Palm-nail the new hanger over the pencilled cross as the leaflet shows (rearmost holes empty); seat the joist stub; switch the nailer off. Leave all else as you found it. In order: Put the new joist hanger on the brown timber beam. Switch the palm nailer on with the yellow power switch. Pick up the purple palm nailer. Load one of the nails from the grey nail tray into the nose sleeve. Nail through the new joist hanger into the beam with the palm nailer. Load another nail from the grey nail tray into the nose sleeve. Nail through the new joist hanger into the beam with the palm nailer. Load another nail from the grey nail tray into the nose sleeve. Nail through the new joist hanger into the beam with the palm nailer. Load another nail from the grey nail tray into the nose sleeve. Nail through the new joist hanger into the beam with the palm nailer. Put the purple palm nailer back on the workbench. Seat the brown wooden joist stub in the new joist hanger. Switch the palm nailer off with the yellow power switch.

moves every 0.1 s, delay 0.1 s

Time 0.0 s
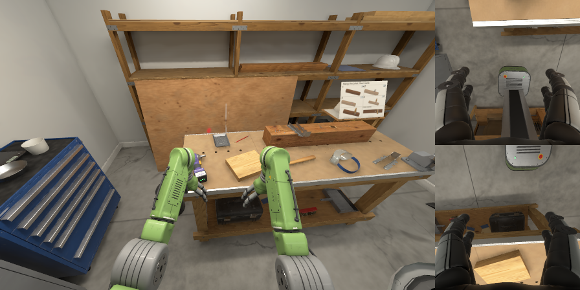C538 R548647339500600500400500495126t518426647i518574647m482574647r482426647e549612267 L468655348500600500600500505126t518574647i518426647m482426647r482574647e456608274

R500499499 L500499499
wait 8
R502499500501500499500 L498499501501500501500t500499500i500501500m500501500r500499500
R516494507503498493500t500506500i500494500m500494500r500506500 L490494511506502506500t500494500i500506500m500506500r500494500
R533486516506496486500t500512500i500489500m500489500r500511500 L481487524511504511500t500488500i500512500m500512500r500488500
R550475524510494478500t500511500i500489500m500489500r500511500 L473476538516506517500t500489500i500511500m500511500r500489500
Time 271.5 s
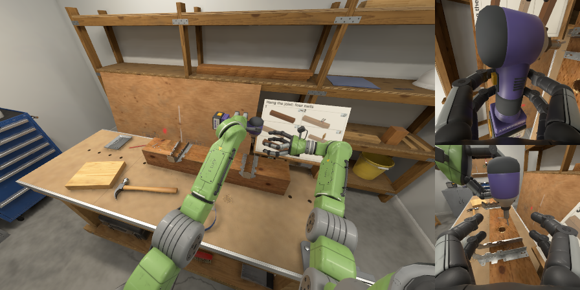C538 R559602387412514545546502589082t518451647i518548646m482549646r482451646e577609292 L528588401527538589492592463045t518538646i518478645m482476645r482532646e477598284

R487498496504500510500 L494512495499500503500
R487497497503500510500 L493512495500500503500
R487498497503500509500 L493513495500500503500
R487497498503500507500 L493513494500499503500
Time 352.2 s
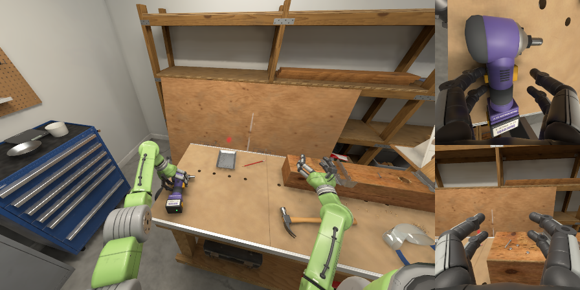C538 R608616370517497598599500483076t519454647i518545646m482545646r482455646e553637248 L448661372536593501593464502075t518546647i518455647m482454647r482546647e440605295

L495484501i500499500
L488490513
L480499524i500498500
L483493520
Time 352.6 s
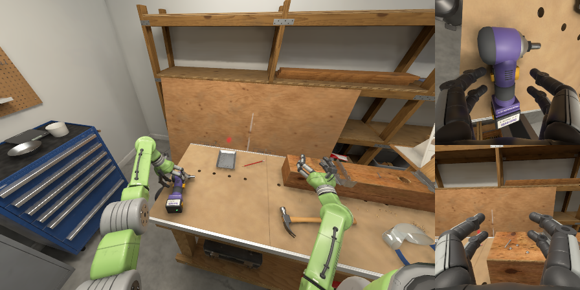C538 R608616371517496598599500483076t519454647i518545646m482545646r482455646e553638249 L444658376536593501593464502075t518546647i518455647m482454647r482546647e438601298

L492484508
L499484499
L501489497
L501494497
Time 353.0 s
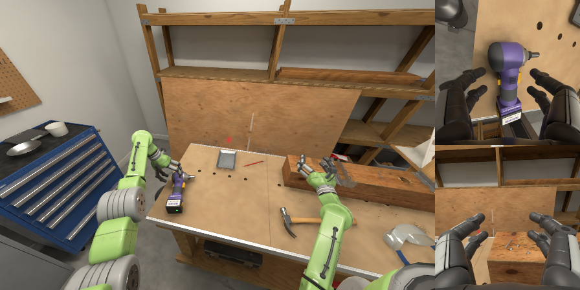C538 R608616370517497598599500483076t519454647i518545646m482545646r482455646e554637247 L441653379536593501593464502076t518546647i518455647m482454647r482546647e436596303

hold
hold
hold
hold
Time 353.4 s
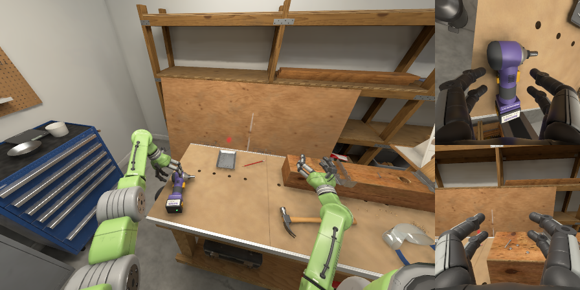C538 R608616370517497598599500483076t519454647i518545646m482545646r482455646e553638248 L441652379536593501593464502076t518546647i518455647m482454647r482546647e436595303

hold
hold
hold
L500483494502500500500e501500494
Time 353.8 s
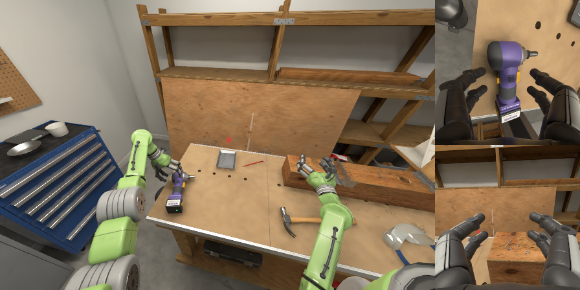C538 R608616370517497598599500483076t519454647i518545646m482545646r482455646e554638248 L441652379536593501593464502076t518546647i518455647m482454647r482546647e436595303

L500466489504500500500
L500458486504500500500
L501460486503500500500
L500474491502500500500
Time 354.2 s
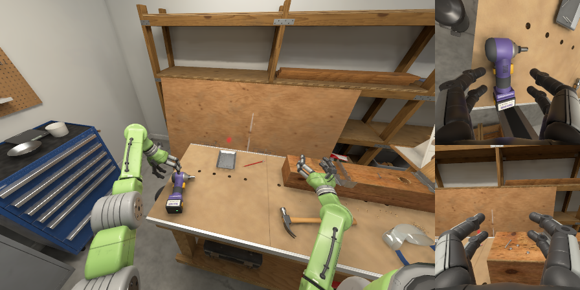C538 R608617370517497598599500483076t519454647i518545646m482545646r482455646e554638248 L441639375536593506593464501076t518546647i518455647m482454647r482546647e436594298

L500491496
hold
hold
hold
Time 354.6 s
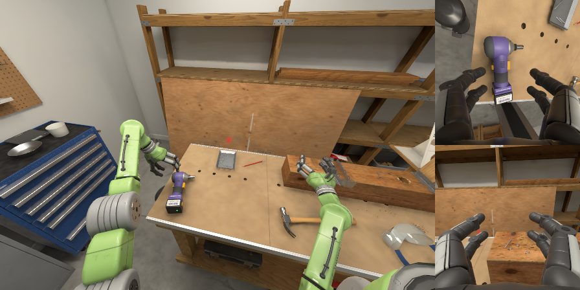C538 R608617371517497598599500483076t519454647i518545646m482545646r482455646e553638248 L441635374536593507593464500076t518546647i518455647m482454647r482546647e437591296

hold
hold
hold
hold
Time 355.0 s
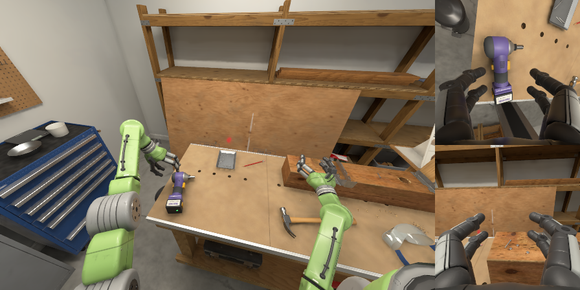C538 R608617370517497598599500483076t519454647i518545646m482545646r482455646e553638248 L441635374536593507593464500076t518546647i518455647m482454647r482546647e437591296

hold
hold
hold
hold
hold
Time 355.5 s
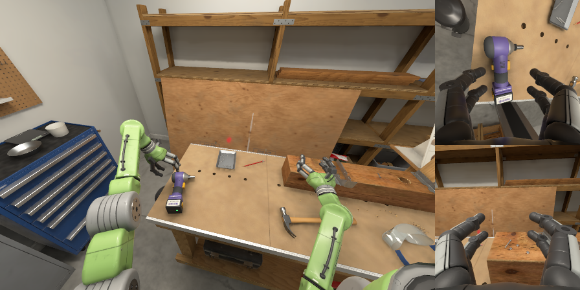C538 R608617370517497598599500483076t519454647i518545646m482545646r482455646e554638248 L441635374536593507593464500076t518546647i518455647m482454647r482546647e437591296

hold
hold
hold
hold
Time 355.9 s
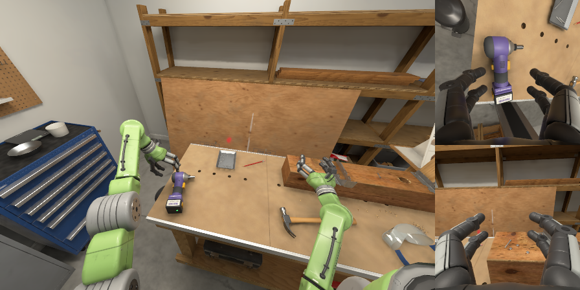C538 R608617370517497598599500483076t519454647i518545646m482545646r482455646e553638248 L441635374536593507593464500076t518546647i518455647m482454647r482546647e437591296

hold
hold
hold
hold
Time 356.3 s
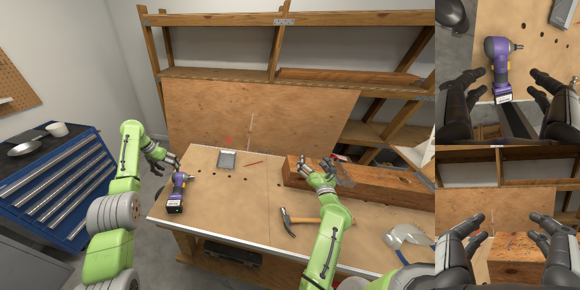C538 R608617370517497598599500483076t519454647i518545646m482545646r482455646e554638248 L441635374536593507593464500076t518546647i518455647m482454647r482546647e437591296

done
